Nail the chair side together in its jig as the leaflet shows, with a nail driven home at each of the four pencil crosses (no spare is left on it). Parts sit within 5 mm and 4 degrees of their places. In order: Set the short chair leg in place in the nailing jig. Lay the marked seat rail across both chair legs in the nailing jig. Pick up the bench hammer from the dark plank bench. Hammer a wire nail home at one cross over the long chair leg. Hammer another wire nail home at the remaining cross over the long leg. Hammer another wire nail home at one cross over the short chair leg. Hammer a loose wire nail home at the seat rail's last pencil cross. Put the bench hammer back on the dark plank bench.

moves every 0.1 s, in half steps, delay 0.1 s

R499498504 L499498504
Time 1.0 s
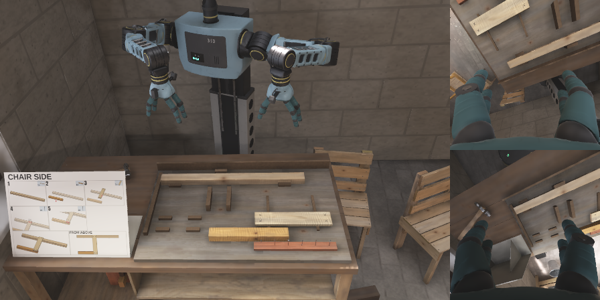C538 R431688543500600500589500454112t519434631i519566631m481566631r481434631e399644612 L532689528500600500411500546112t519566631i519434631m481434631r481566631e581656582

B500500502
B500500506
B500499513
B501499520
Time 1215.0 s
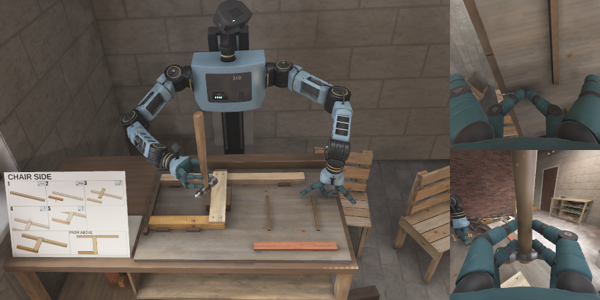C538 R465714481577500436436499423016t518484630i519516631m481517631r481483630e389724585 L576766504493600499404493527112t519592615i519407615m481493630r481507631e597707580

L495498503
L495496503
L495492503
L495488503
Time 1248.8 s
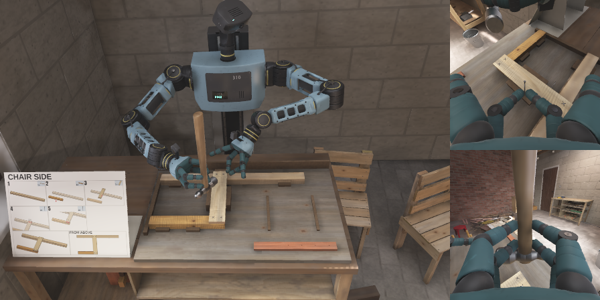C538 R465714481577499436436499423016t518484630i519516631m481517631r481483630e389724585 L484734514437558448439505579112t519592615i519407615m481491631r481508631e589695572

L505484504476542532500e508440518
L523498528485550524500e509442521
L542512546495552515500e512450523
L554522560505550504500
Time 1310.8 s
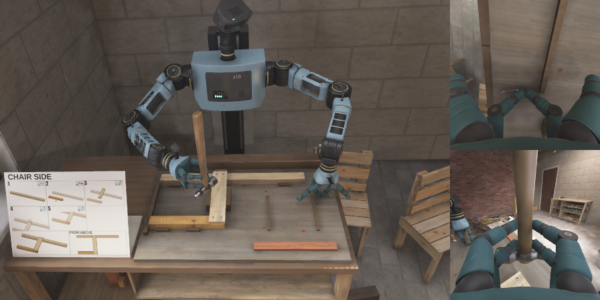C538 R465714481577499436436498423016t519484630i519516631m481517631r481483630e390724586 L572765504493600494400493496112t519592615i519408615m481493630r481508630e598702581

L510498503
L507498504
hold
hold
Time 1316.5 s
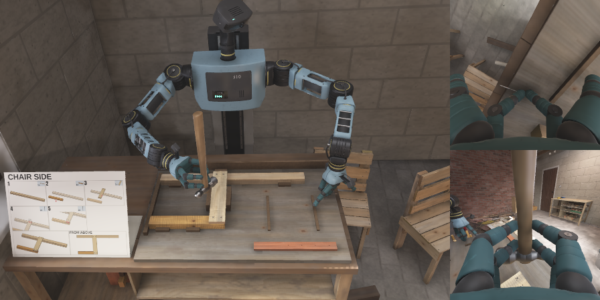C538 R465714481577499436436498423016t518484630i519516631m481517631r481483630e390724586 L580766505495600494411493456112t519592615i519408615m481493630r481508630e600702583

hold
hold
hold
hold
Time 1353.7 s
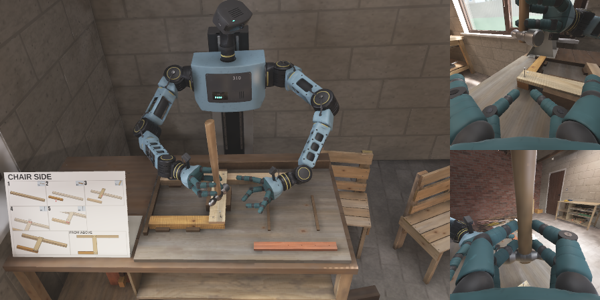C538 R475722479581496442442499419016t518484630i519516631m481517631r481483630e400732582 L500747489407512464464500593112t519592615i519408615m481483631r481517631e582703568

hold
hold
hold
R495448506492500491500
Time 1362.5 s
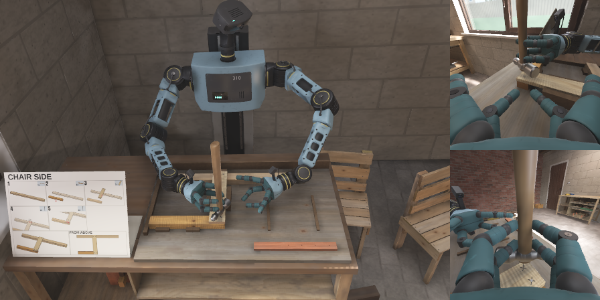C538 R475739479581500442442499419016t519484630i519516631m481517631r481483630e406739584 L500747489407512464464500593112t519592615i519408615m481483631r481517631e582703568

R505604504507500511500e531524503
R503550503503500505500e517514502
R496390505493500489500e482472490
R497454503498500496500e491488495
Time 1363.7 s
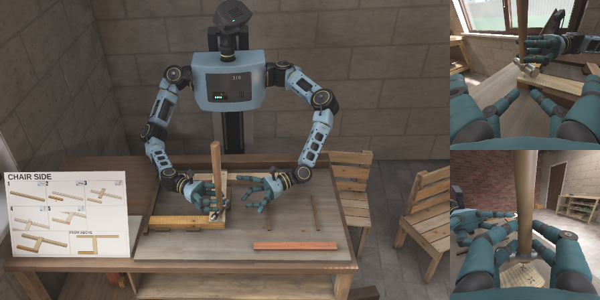C538 R475739479581500441441499419016t519484630i519516631m481517631r481483630e406739584 L500747489407512464464500593112t519592615i519408615m481483631r481517631e582703568

R505604504507500511500e533526502
R502550504503500503500e516516503
R496390507492500488500e479472490
R499454504498500496500e491488495
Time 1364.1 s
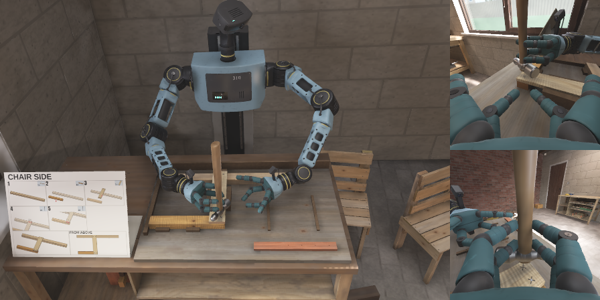C538 R475739479581500441441499419016t519484630i519516631m481517631r481483630e406739584 L500747489407512464464500593112t519592615i519408615m481483631r481517631e582703568

R505604504507498511500e533522502
R502550504505498504500e517514502
R496390507492500488500e479474490
R499454504498500496500e490490497
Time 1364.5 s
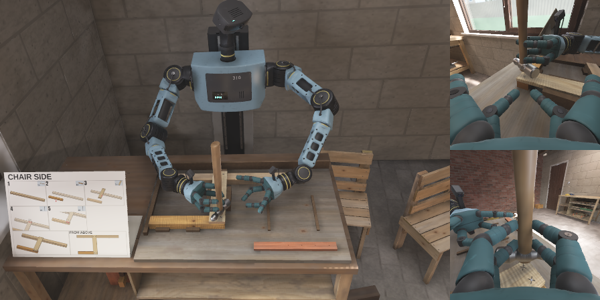C538 R475740479581500442442499419016t519484630i519516631m481517631r481483630e406739584 L500747489407512464464500593112t519592615i519408615m481483631r481517631e582703568

R506602502507500511500e531524503
R502548504503500505500e517514502
R495390506492500488500e481472492
R496454505497500495500e490488497
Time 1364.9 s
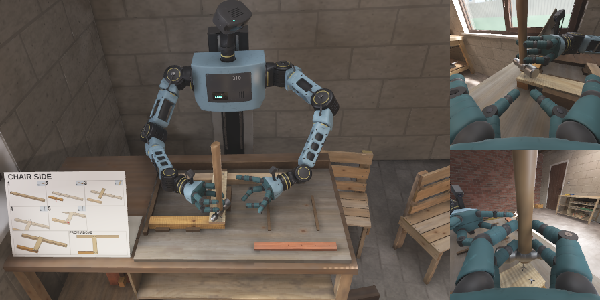C538 R475740479581500442442499419016t519484630i519516631m481517631r481483630e406739584 L500747489407512464464500593112t519592615i519408615m481483631r481517631e582703568

R505604504507500511500e530524502
R502548504503500505500e514514502
R496378507492500488500e478468489
R497382510495500490500
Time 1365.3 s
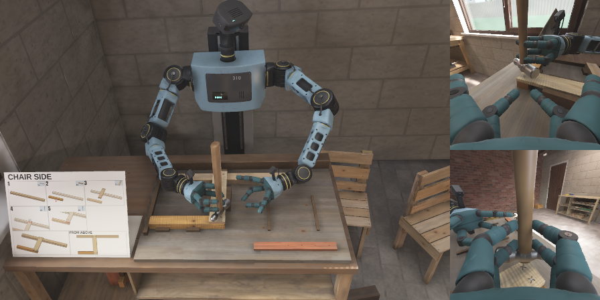C538 R475740479581500442442498419016t519484630i519516631m481517631r481483630e406739584 L500747489407512464464500593112t519592615i519408615m481483631r481517631e582703568

R502502510503500503500
R505590507508500509500
R503586500
R502550501
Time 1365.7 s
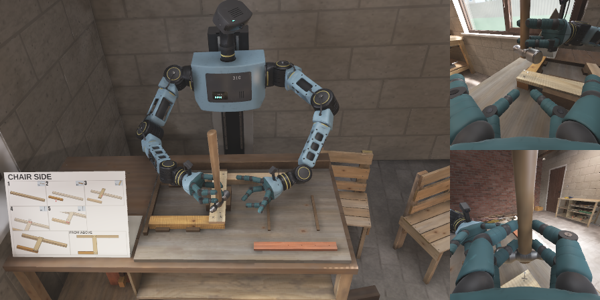C538 R475734480581499441441499419016t519484630i519516631m481517631r481483630e404738584 L500747489407512464464500593112t519592615i519408615m481483631r481517631e582703568

R502526504
R500510506
R499502504
hold
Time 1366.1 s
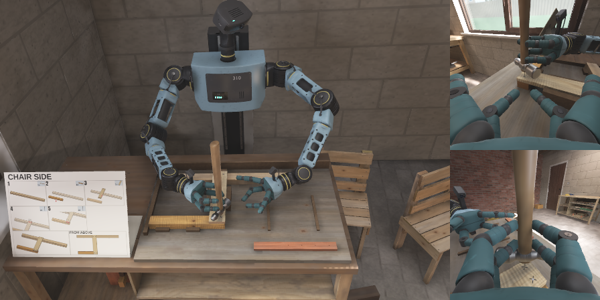C538 R475740480581499441441499419016t519484630i519516631m481517631r481483630e406740585 L500747489407512464464500593112t519592615i519408615m481483631r481517631e582703568

hold
hold
R499500502
R499502502
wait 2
R495410503494500492500
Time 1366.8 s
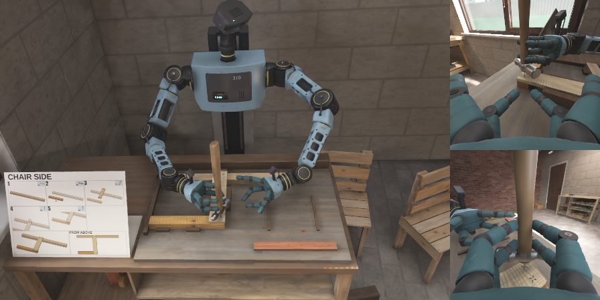C538 R475740480581499441441499419016t519484630i519516631m481517631r481483630e406740585 L500747489407512464464500593112t519592615i519408615m481483631r481517631e582703568

R495354503490500487500e470458482
R500472500498500499500e498488490
R507636501510498513500e538528501
R502562501503500505500e518516500
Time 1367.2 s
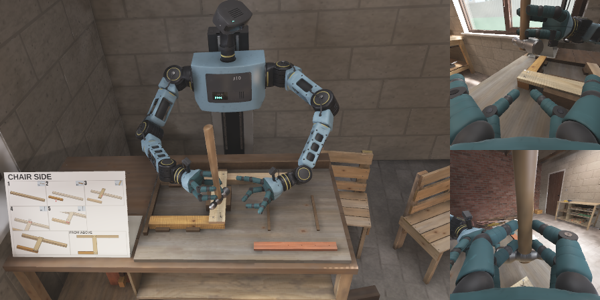C538 R474726479581495441441499419016t519484630i519516631m481517631r481483630e402736583 L500747489407512464464500593112t519592615i519408615m481483631r481517631e582703568

R495392506493500489500e481474492
R499454504497500497500e493490496
R506602502507500511500e533522502
R503550503503500503500e514514502
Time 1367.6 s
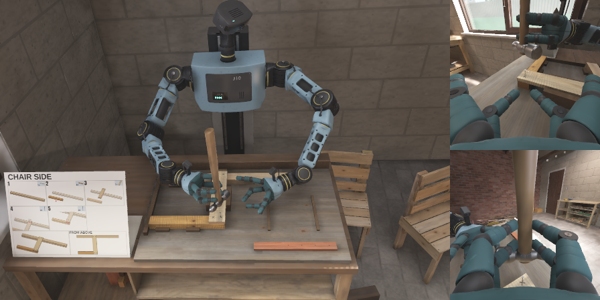C538 R475732479581497442442499419016t519484630i519516631m481517631r481483630e405738584 L500747489407512464464500593112t519592615i519408615m481483631r481517631e582703568

R496390507492500488500e479474490
R498454506498500496500e490490497
R505602504507500511500e531522503
R502548504505500504500e517514502
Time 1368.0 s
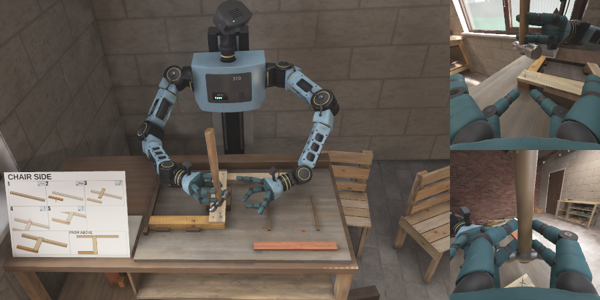C538 R475732479581497441441499419016t519484630i519516631m481517631r481483630e405738584 L500747489407512464464500593112t519592615i519408615m481483631r481517631e582703568

R496390507492500488500e481474492
R499454504495500496500e491490495
R504604501507500511500e533522502
R500550503505500504500e516514500
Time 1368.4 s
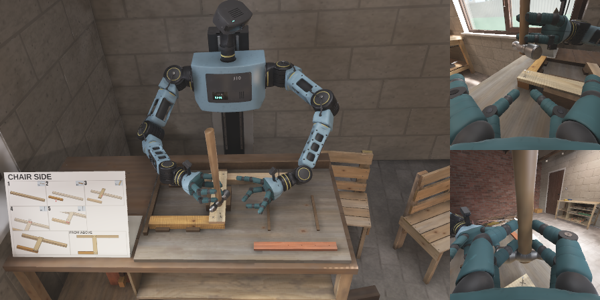C538 R475732479581497441441498419016t519484630i519516631m481517631r481483630e405739584 L500747489407512464464500593112t519592615i519408615m481483631r481517631e582703568

R496390507493500489500e479472490
R498454506497500495500e490490497
R505604504507500511500e533524502
R502550504502500504500e516514500
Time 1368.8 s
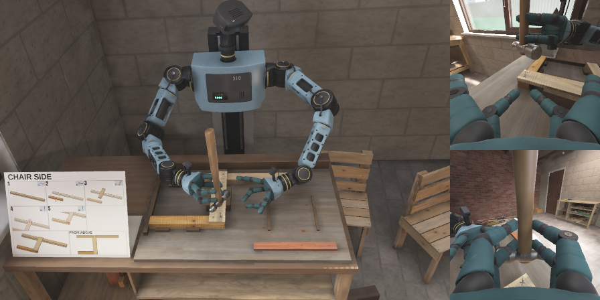C538 R475728479581495441441499419016t519484630i519516631m481517631r481483630e403736583 L500747489407512464464500593112t519592615i519408615m481483631r481517631e582703568

R498390506493500489500
R499454504498500496500
R505604504507500511500
R502548504502500504500e516514503
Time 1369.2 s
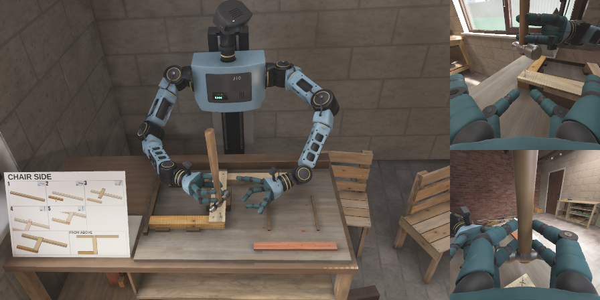C538 R475732479581497441441499419016t519484630i519516631m481517631r481483630e405739584 L500747489407512464464500593112t519592615i519408615m481483631r481517631e582703568

R496390507492500488500e478470489
R497454503498500496500
R505606504508498509500
R502550504505498504500
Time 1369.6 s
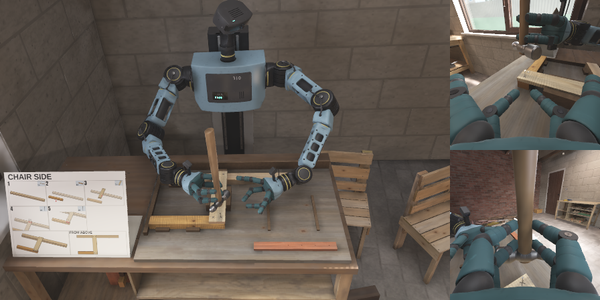C538 R475732479581497441441499419016t519484630i519516631m481517631r481483630e405739584 L500747489407512464464500593112t519592615i519408615m481483631r481517631e582703568

R496390507493500489500e479474490
R499454504497500497500e485486495
R505604504507500511500e528520501
R502550504502500504500e514512502
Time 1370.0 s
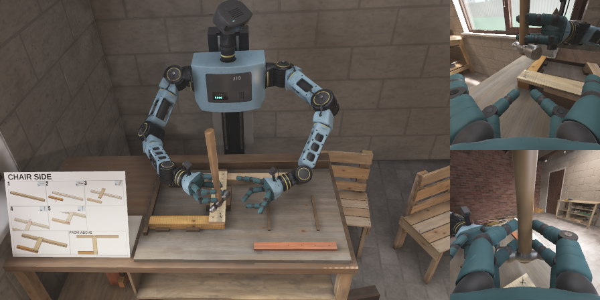C538 R475732479581497442442499419016t519484630i519516631m481517631r481483630e405739584 L500747489407512464464500593112t519592615i519408615m481483631r481517631e582703568

R496390507492500488500e481474492
R499454504498500496500e491490495
R506604502507500511500e533522502
R502548504503500505500e514514502
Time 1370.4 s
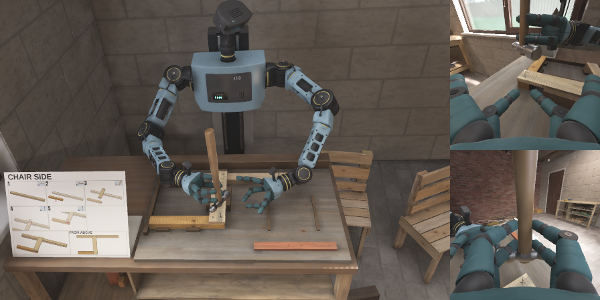C538 R475732479581497442441499419016t519484630i519516631m481517631r481483630e405739584 L500747489407512464464500593112t519592615i519408615m481483631r481517631e582703568

R496390507492500488500e479474490
R496454505498500496500e490490497
R503604503508500509500e533522502
R502548504505500504500e517514502
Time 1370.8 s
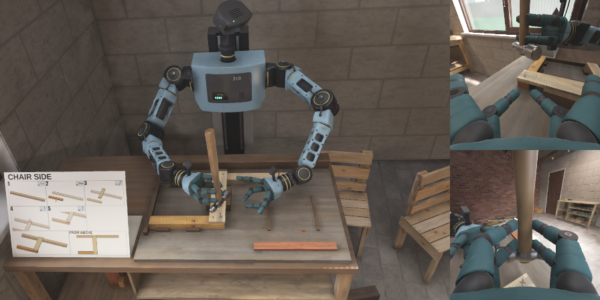C538 R475732479581497441441499419016t519484630i519516631m481517631r481483630e405739584 L500747489407512464464500593112t519592615i519408615m481483631r481517631e582703568

R496390507491500489500e481474492
R499454504495500496500e491488495
R506604502507500511500e531522500
R503550503505500504500e516514500
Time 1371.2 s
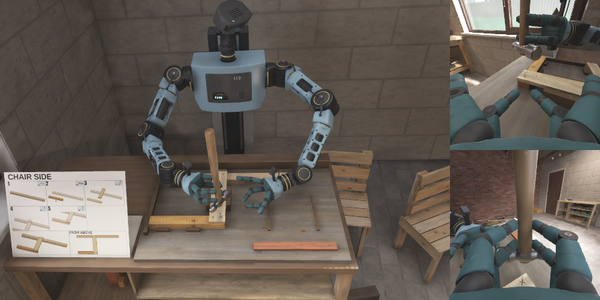C538 R474728479581495441441498419016t519484630i519516631m481517631r481483630e403737584 L500747489407512464464500593112t519592615i519408615m481483631r481517631e582703568

R496390507493500489500e479474490
R498454506498500496500e490488497
R505604504507498511500e533522502
R502548504502500504500e517514502
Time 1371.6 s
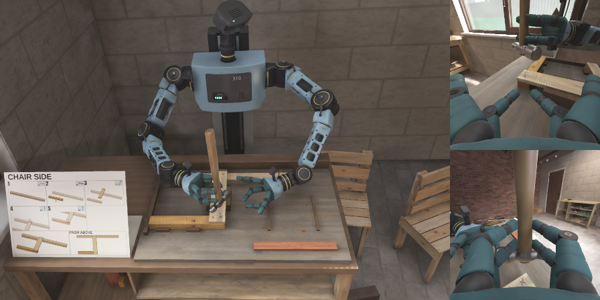C538 R475729479581495441441499419016t519484630i519516631m481517631r481483630e403737584 L500747489407512464464500593112t519592615i519408615m481483631r481517631e582703568

R495378506492500488500e478470489
R495382509495500490500e468468491
R502502510502500504500e496496499
R505588507507500511500e519522506
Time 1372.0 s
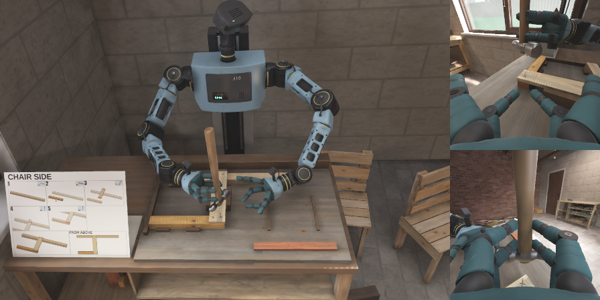C538 R474725479581494442441499419016t519484630i519516631m481517631r481483630e402736583 L500747489407512464464500593112t519592615i519408615m481483631r481517631e582703568

R503586503e526526506
R500552503e520518504
R500526503e516510500
R500510506e510504498
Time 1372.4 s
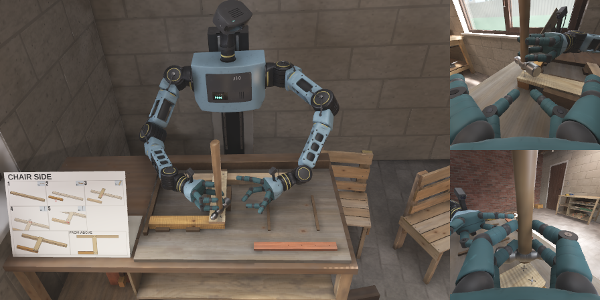C538 R475740479581500442442499419016t519484630i519516631m481517631r481483630e405740585 L500747489407512464464500593112t519592615i519408615m481483631r481517631e582703568

Re505500497
hold
hold
R496408502495500490500
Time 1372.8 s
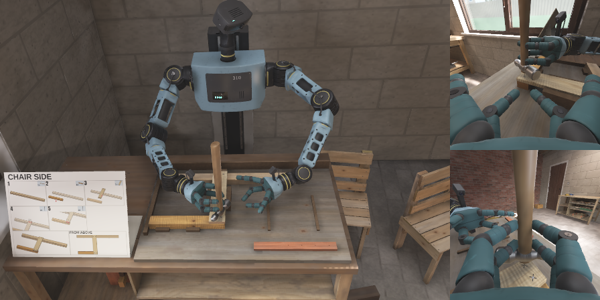C538 R475741480581500441441498419016t519484630i519516631m481517631r481483630e406740585 L500747489407512464464500593112t519592615i519408615m481483631r481517631e582703568

R495354503492500485500
R498474499498500499500e502492491
R506638500510500513500e540528503
R502562501503500505500e517514502
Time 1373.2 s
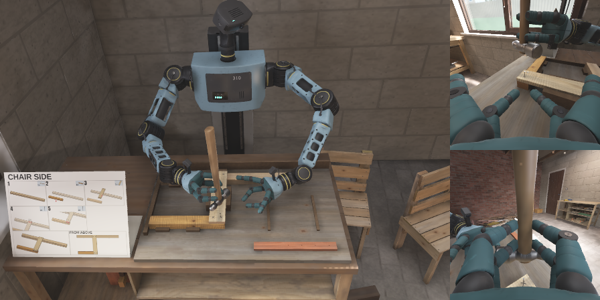C538 R475732479581497441441499419016t519484630i519516631m481517631r481483630e403737584 L500747489407512464464500593112t519592615i519408615m481483631r481517631e582703568

R496392507492500488500e479474490
R498454506498500496500e490490497
R506604502508500509500e531522500
R503550503503500505500e516514500
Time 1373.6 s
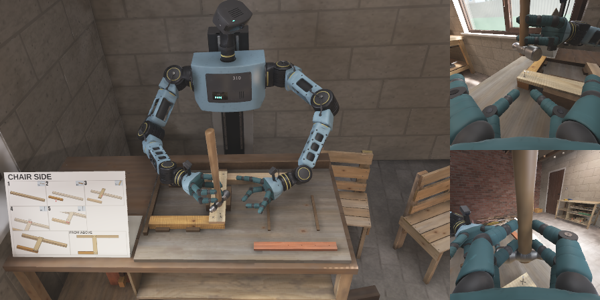C538 R475738479581499441441499419016t519484630i519516631m481517631r481483630e405739584 L500747489407512464464500593112t519592615i519408615m481483631r481517631e582703568

R496390507491500489500e479474490
R496456505497500497500e490490497
R505604504508498509500e533520502
R502550504505498504500e517514502
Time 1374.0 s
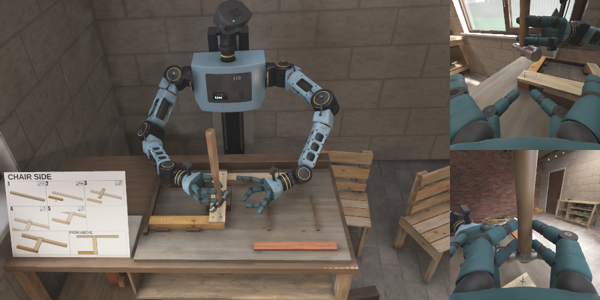C538 R475733479581497441441499419016t519484630i519516631m481517631r481483630e403737584 L500747489407512464464500593112t519592615i519408615m481483631r481517631e582703568

R498388506492500488500e481474492
R499456504495500496500e490490497
R506604502507500511500e531522503
R502550504505500504500e516514503
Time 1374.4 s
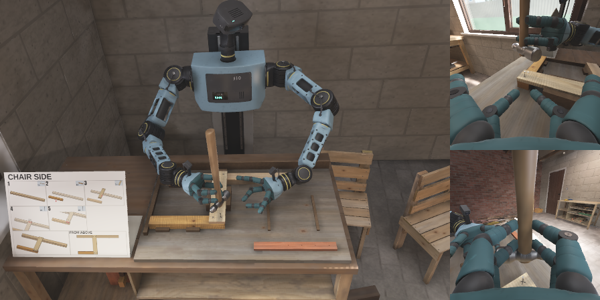C538 R475733479581497442442498419016t519484630i519516631m481517631r481483630e404737584 L500747489407512464464500593112t519592615i519408615m481483631r481517631e582703568

R495388506493500489500e480474493
R496454505498500496500e490488497
R505604504507500511500e531522503
R503550505503500503500e514514502
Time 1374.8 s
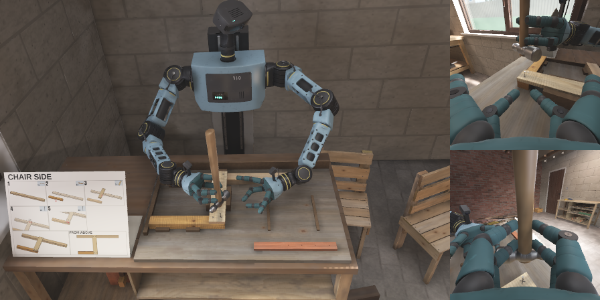C538 R475733479581497442442499419016t519484630i519516631m481517631r481483630e404737584 L500747489407512464464500593112t519592615i519408615m481483631r481517631e582703568

R496390507492500488500e479474490
R499454504498500496500e490490497
R506604502507500511500e533522502
R502550504503500505500e517514502
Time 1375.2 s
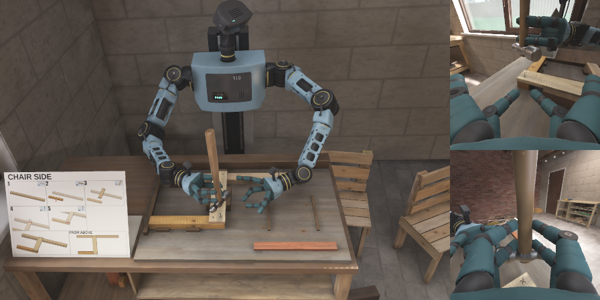C538 R475733479581497441441499419016t519484630i519516631m481517631r481483630e404737584 L500747489407512464464500593112t519592615i519408615m481483631r481517631e582703568

R495390506492500491500e479474490
R496454505498500496500e490490497
R506602502508498509500e533520502
R503548505503500503500e516514500
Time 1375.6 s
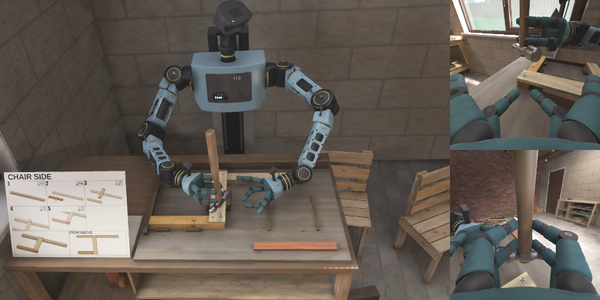C538 R475733479581497441441499419016t519484630i519516631m481517631r481483630e404737584 L500747489407512464464500593112t519592615i519408615m481483631r481517631e582703568

R496388507492500488500e478474492
R498454506495500496500e490490497
R506604502507500511500e533520502
R503550503505500504500e517514502
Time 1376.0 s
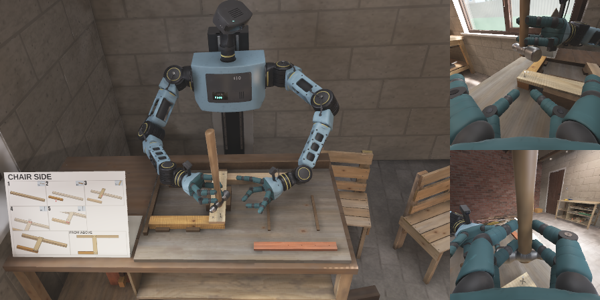C538 R475733479581497442442499419016t519484630i519516631m481517631r481483630e404737584 L500747489407512464464500593112t519592615i519408615m481483631r481517631e582703568

R496390507493500489500e479474490
R496454505497500497500e490490497
R505604504507500511500e533522502
R502550504503500503500e517514502
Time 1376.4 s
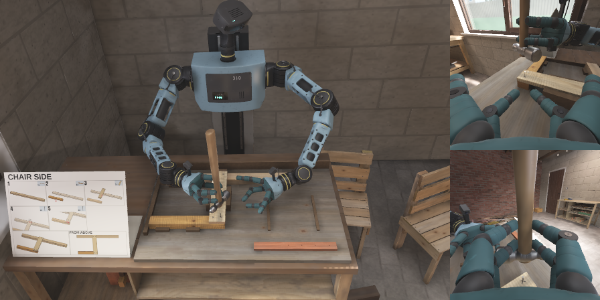C538 R475733479581497441441499419016t519484630i519516631m481517631r481483630e404737584 L500747489407512464464500593112t519592615i519408615m481483631r481517631e582703568

R496390507492500488500e479474490
R499454504498500496500e490490497
R506604502507498511500e533520499
R502550504505498504500e516514500
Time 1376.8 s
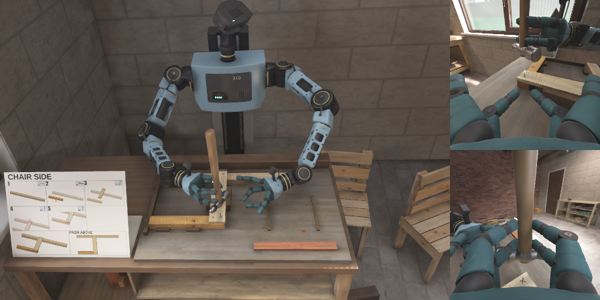C538 R475738479581499442442499419016t519484630i519516631m481517631r481483630e406739584 L500747489407512464464500593112t519592615i519408615m481483631r481517631e582703568

R496390507492500488500e478474492
R498454506497500497500
R506604502507500511500
R502550504505500504500
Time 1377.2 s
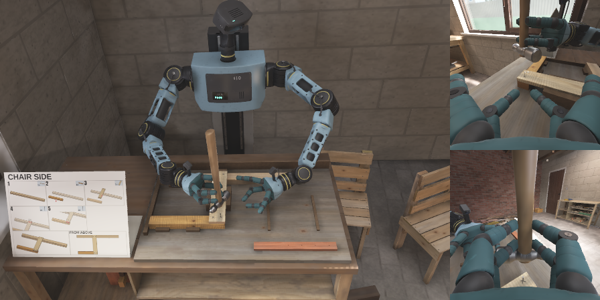C538 R475733479581497442442499419016t519484630i519516631m481517631r481483630e404737584 L500747489407512464464500593112t519592615i519408615m481483631r481517631e582703568

R496390507492500488500e478474492
R498454506497500495500e487488497
R506604502507500511500e531518500
R502550504503500505500e517514502
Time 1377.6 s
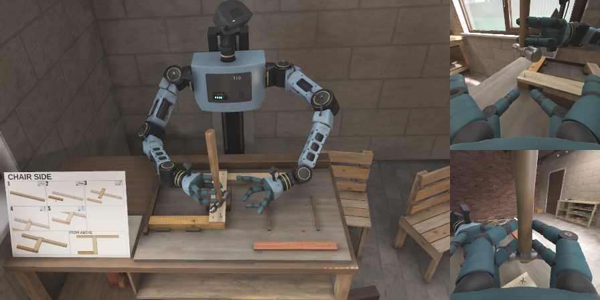C538 R475733479581497442441499419016t519484630i519516631m481517631r481483630e404737584 L500747489407512464464500593112t519592615i519408615m481483631r481517631e582703568

R496378507492500488500e477470490
R497384510494500492500
R502502510503498503500
R505588507508498509500
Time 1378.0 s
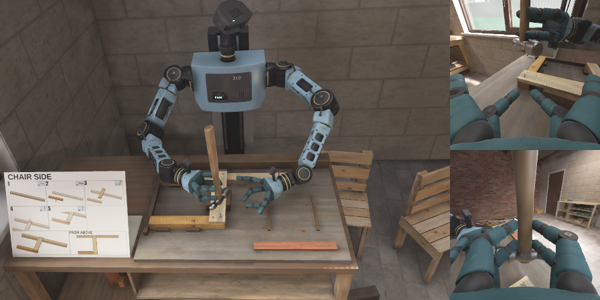C538 R475727480581495442441499419016t519484630i519516631m481517631r481483630e403736584 L500747489407512464464500593112t519592615i519408615m481483631r481517631e582703568

R503584503
R500550503
R500528506
hold
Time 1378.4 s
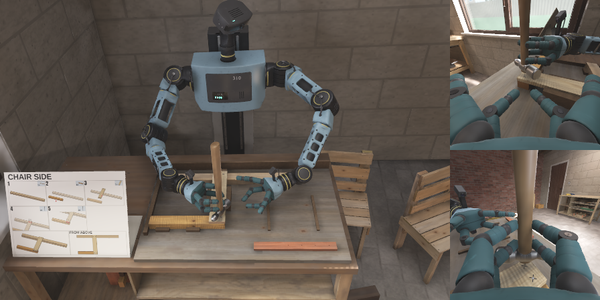C538 R475741480581499442442499419016t519484630i519516631m481517631r481483630e406741585 L500747489407512464464500593112t519592615i519408615m481483631r481517631e582703568

hold
hold
hold
R499496502
R499490502
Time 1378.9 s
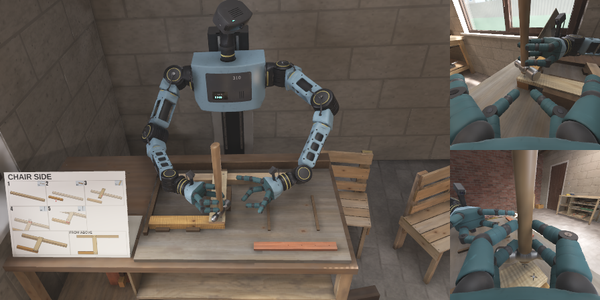C538 R475742480581499442442499419016t519484630i519516631m481517631r481483630e407741585 L500747489407512464464500593112t519592615i519408615m481483631r481517631e582703568

R499484502
R500478503
hold
hold
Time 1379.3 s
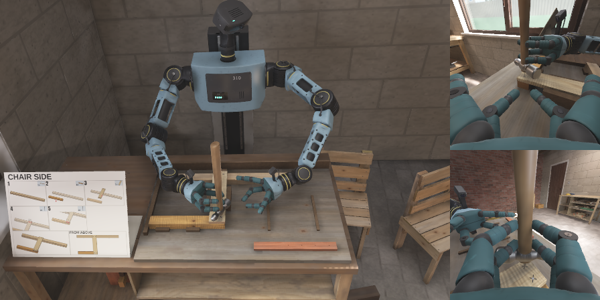C538 R475740480581500442442499419016t519484630i519516631m481517631r481483630e406740585 L500747489407512464464500593112t519592615i519408615m481483631r481517631e582703568

hold
hold
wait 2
Re497492495
Re488484492
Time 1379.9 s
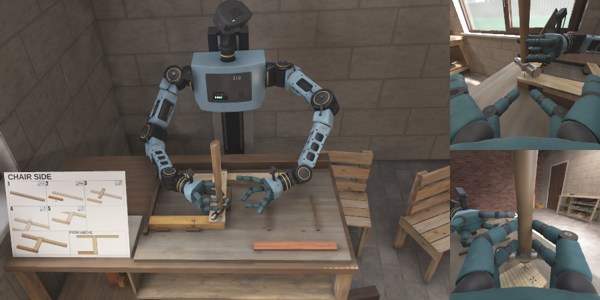C538 R475739480581500442442499419016t519484630i519516631m481517631r481483630e405740585 L500747489407512464464500593112t519592615i519408615m481483631r481517631e582703568

Re485478490
hold
hold
Re498492496
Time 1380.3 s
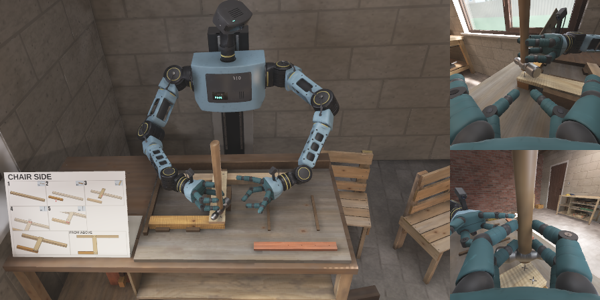C538 R475739480581500442442499419016t519484630i519516631m481517631r481483630e403737584 L500747489407512464464500593112t519592615i519408615m481483631r481517631e582703568

hold
hold
hold
R495416503494502492500
